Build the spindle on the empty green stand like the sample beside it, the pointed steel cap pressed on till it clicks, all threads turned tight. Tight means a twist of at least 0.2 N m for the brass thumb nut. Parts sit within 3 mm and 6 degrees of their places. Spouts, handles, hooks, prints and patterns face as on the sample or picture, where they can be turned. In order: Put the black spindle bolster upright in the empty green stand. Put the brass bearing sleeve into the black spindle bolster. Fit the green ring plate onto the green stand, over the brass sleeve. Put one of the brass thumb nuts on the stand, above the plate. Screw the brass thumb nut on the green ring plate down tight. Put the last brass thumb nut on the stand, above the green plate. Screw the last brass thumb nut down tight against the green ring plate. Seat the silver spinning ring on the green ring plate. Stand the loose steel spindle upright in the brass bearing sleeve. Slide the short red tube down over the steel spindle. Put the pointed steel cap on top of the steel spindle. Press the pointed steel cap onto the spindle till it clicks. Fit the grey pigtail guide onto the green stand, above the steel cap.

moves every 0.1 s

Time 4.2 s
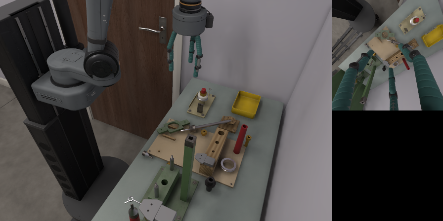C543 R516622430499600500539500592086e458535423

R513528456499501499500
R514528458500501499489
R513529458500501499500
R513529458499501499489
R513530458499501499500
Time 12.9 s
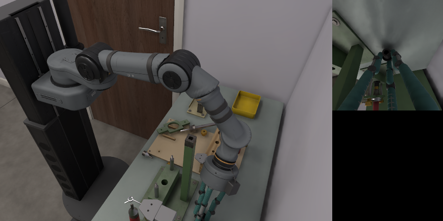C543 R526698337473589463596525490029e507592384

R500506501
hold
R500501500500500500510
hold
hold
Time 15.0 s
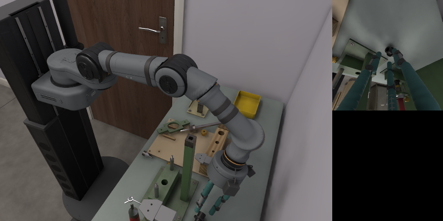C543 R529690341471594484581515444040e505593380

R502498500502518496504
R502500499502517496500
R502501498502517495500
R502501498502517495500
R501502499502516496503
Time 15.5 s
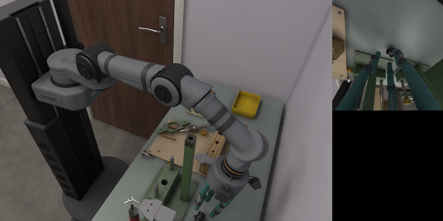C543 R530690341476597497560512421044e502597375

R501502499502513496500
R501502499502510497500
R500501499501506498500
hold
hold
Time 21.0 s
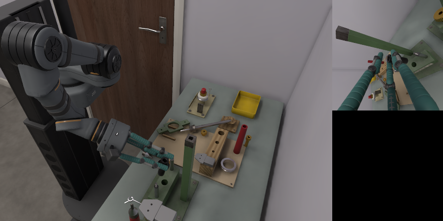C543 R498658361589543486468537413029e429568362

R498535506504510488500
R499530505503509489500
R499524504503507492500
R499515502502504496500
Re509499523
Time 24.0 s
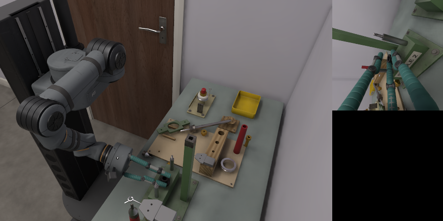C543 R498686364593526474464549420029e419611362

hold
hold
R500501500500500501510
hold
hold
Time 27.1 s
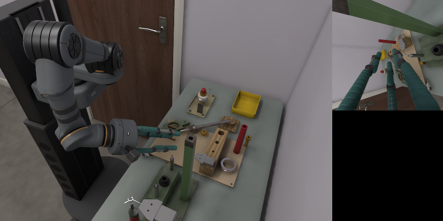C543 R504652378585542532505553415039e442562367

R516486508490486506500
R518486508490486506500
R520486508490486506500
R522485509490486506500
R524484510490486507500
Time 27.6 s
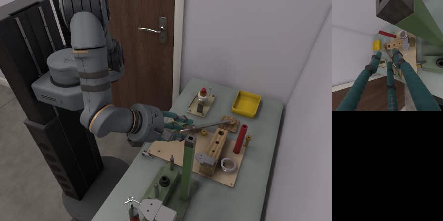C543 R514644383568559543524538411039e457550383

R527484511489486507500
R531484512489487507500
R534484513489488507500
R538485515489489507500
R541487517489490507500
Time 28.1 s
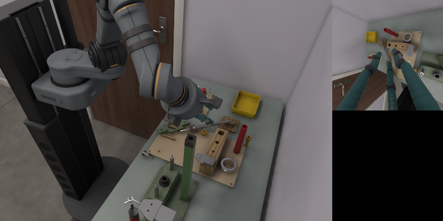C543 R531636390546577543542524412039e470545399

R544489519489492507500
R546494520490494507500
R546500522491497506500
R545508522492499506500
R543516521492501507500
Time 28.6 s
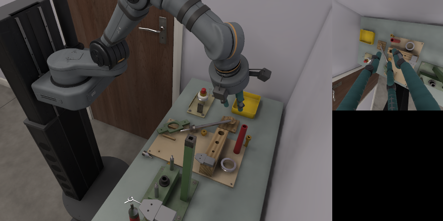C543 R556634401530590532549514414039e487550410

R539525520493504508500
R535533519494506508500
R529540515494508508500
R524545512493510508500
R519549508492512507500
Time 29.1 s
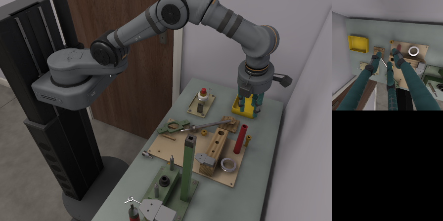C543 R574652411517597517537510408039e507566418

R515551505492514507500
R511551502493515506500
R508549500493514505500
R505542498493513504500
R503533499495511503500
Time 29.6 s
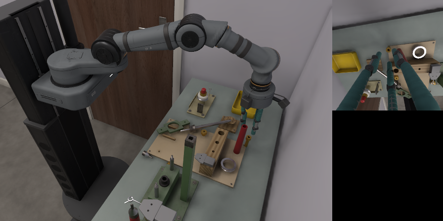C543 R580678414508600500512499401039e518587426

R501519499497506501500
hold
R499501498
R499500499500500500500
hold
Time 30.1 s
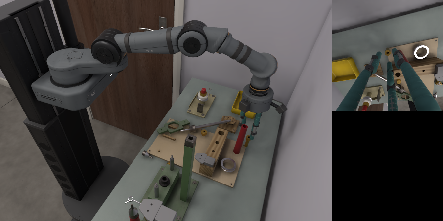C543 R580683413507600497507496400039e519591427

hold
R500505500
R501510499
R502514499
R502515499
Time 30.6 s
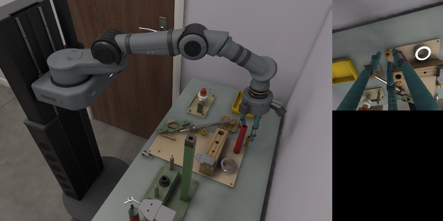C543 R580686413507600497507496400039e520594426

R501513499
R501509499
R500505500
R501502500
hold
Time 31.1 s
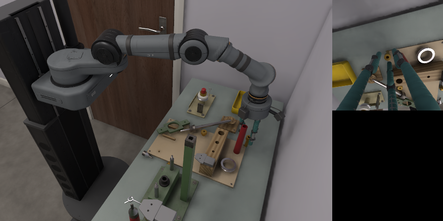C543 R581691413507600497507496400039e521597426

R500500500500500500471
hold
hold
hold
hold
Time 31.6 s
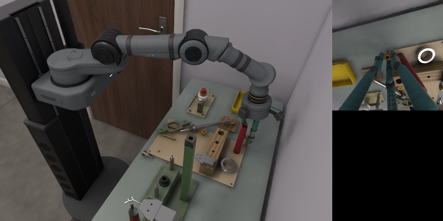C543 R581691413507600497507496400020e521597426

hold
hold
hold
hold
hold
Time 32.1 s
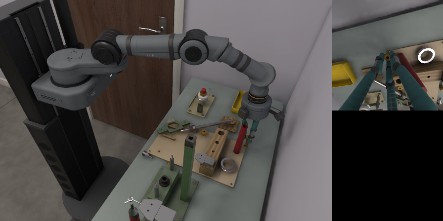C543 R581691413507600497507496400019e521598426

R500497500
R500493500
R500486500500501500500
R499479500500502500500
R497470499500503501500
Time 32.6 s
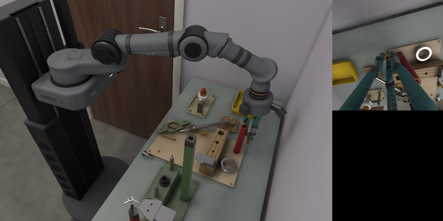C543 R581685413507600497506496400019e520593426

R496461498500505501500
R494454497501506501500
R491452496501507501500
R488451494500508501500
R485452492500508501500
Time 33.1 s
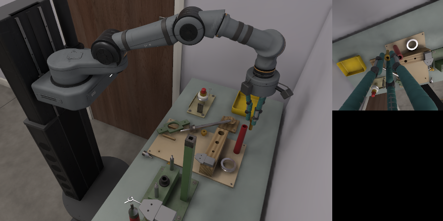C543 R578660411506600496494497400019e515578426

R481455490501508501500
R477458486501508501500
R471462483500507501500
R467467481500507501500
R463473480501508502500
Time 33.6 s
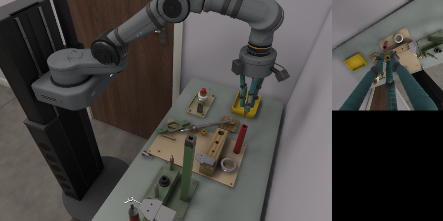C543 R564638403506600496480498402019e504561423

R460479478501508502500
R458487476500508502500
R456493476500508501500
R455499475500508501500
R455504474501508502500
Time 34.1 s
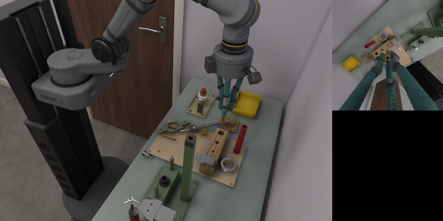C543 R542631390505600496465498406019e487548421

R456509475501507502500
R458513475500507501500
R459517476500508501500
R459521478500508501500
R461526478500508501500
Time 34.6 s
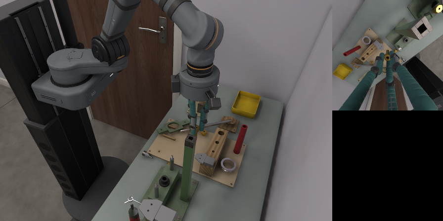C543 R518640376503600497452499412019e476544416

R464528479500508501500
R468532481500507501500
R471536484500507501500
R475538486500507501500
R480537489500507501500e502516483
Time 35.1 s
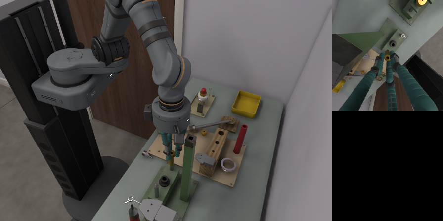C543 R501658366501600498440499420019e474548406

R486533492500506501500
R492526496499505500500
R496514498
hold
hold
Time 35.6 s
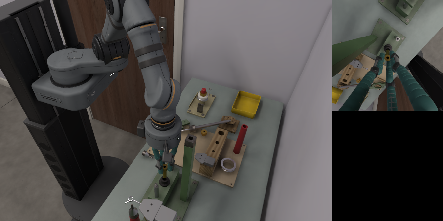C543 R497670363501600498434499425019e475553401

hold
R501502500501500500500
R500504500
R500506499501500500500
R500507500
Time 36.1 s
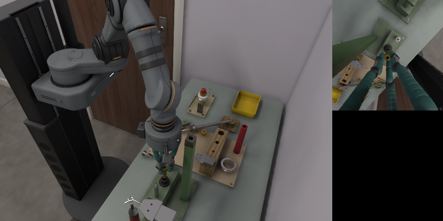C543 R497671363501600499434500425019e475554400

R500507500
R500507500
R500508500
R500510500
R500513500
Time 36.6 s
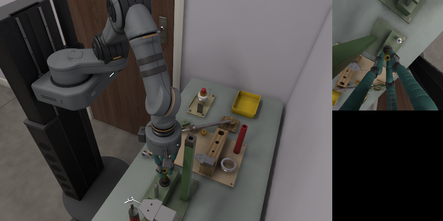C543 R497676363501600499434500424019e477557398

R500514500
R500514500
R500513500
R500511500
R500507500
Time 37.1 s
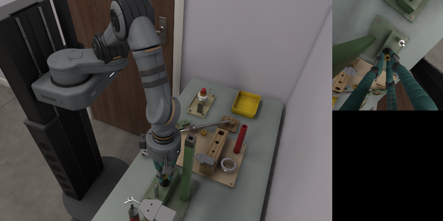C543 R497683363501600499434500424019e478561395

R500504500
hold
hold
R500502500500500500510
hold
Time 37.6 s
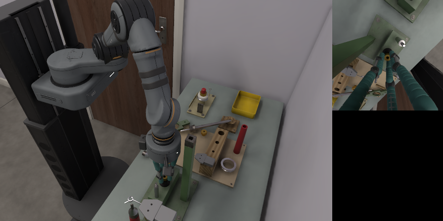C543 R497684363501600499434500425020e479562394

hold
hold
hold
R500501500
hold
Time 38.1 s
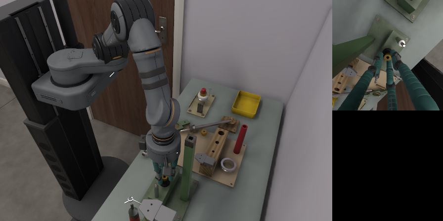C543 R497684364501600499434500425028e479562394

hold
R499496501500499500500
R498491503500498500500
R496486506500495500500
R493484511500492501500
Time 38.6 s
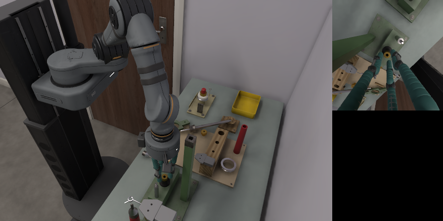C543 R496680365501600499438500422029e477559397

R489485517500488501500
R486488522500484501505
R484492525500482501500
R484495527499481501510
R485497529499481501500
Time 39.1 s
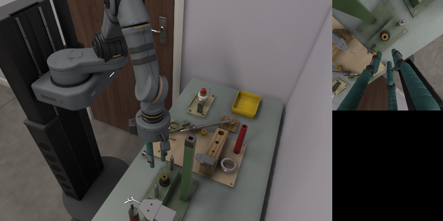C543 R488675377501600498463498407039e472551407

R486498530500481502504
R486498530500481502500
R487499529500482501505
R488500530500481501500e493494521
R489501531500481501505e492498526
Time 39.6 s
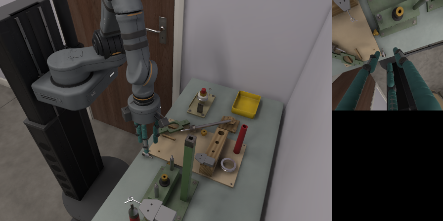C543 R481674393500600497499497400047e468546418

R491501532500481502500e493498528
R492501532499481502505
R494503531500482501500
R496503531500482501505
R497503532500481501500
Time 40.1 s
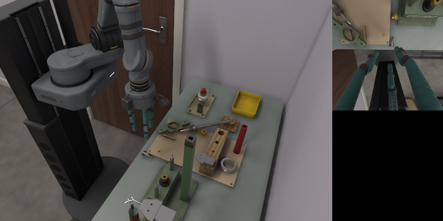C543 R477675410500600496535496406060e465545430

R499504533500481501506
R502505532499481501500
R505506531499481501507e486511537
R507506531500481501500e484515536
R508506533500481501507e494511528
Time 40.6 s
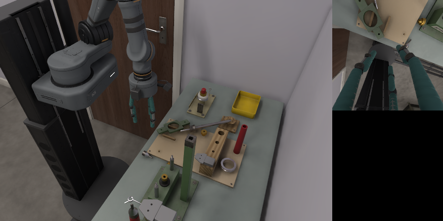C543 R478678428500600495566496425071e461548446

R513508529499481501500e504508522
R518509526499481501507e510507519
R518509525500481500500e512508515
R519510524500481500508e516509513
R522512521500481500500e517510512
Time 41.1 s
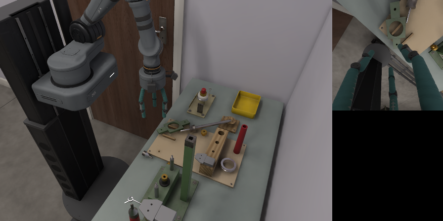C543 R486682443501600493588496454085e466553456

R525513518500481500506e520513510
R524514514500482500500
R522515511499483500500
R517515507500485500500
R513512505500488500500
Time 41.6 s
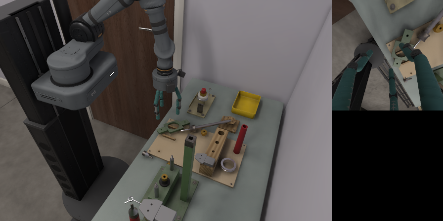C543 R498690450501600493599498485091e476561461

R508507502
hold
R500500500500500499500
hold
hold
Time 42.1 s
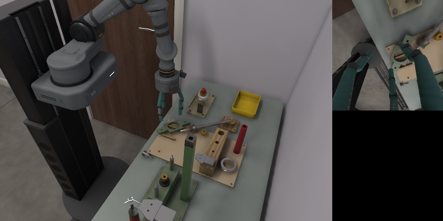C543 R500692451502600492600497491091e478563461

R501500499500497500500
R503500497499493501500
R505500495498489501500
R506501493498485501503
R506501493498483501500
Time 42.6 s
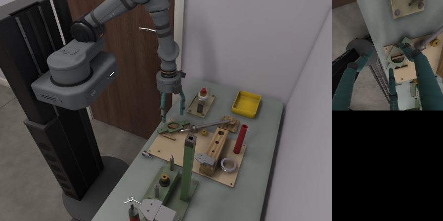C543 R502692449503600491600498507091e479563461

R507502492498482501504
R507503492497481501500
R507503493497481502503
R506504493497482502500
R506505493497482501500
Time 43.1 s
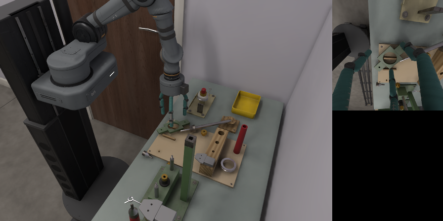C543 R506694445504599487591502542098e482565459

R505507494498482501500
R504508495498484501503
R504510496498487501500
R503510497498490500500
R501509498499494500500
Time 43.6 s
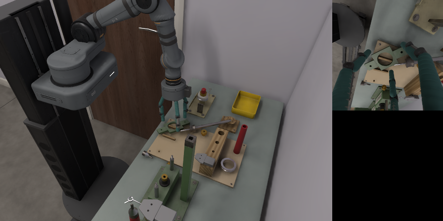C543 R508699442506599485576505565101e483570459

R500507498
R501504498
hold
R500500501
hold
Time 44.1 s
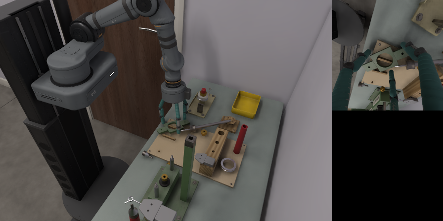C543 R508701442506599485575505566101e483572458

R500500500500499500478
hold
hold
hold
hold
